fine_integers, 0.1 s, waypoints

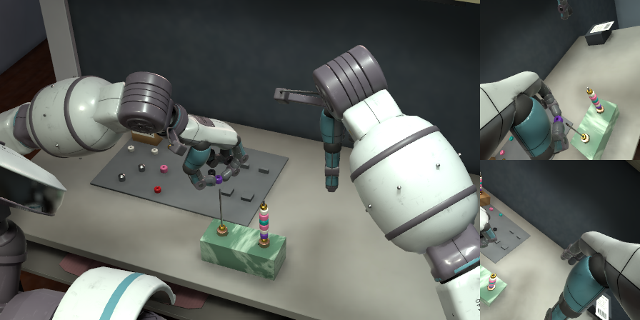R 589 -404 306, 0 0 -100, 100 0 0, 119, tips 21 -14 152, 30 130 154, 6 130 155. L 611 -172 186, 2 -1 -100, -77 64 -3, 1, tips 24 -42 132, 27 -73 135, 9 -55 81. Base. Camera -406 -519 1071, 76 22 -61, 26 -96 -3
58931,-40370,30584,22214,22208,-9,11900,2130,-1359,15191,2994,12959,15360,575,13026,15452,61120,-17193,18615,-13281,28304,-336,144,2396,-4202,13247,2743,-7321,13508,888,-5452,8148,0,0,0

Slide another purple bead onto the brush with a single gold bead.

58995,-40292,30584,22212,22209,-2,11900,2124,-1353,15192,2996,12954,15362,572,13022,15453,60667,-17543,18215,-13293,28344,-320,33,2390,-4427,13160,2684,-7115,13348,889,-5456,8142,13,2,2
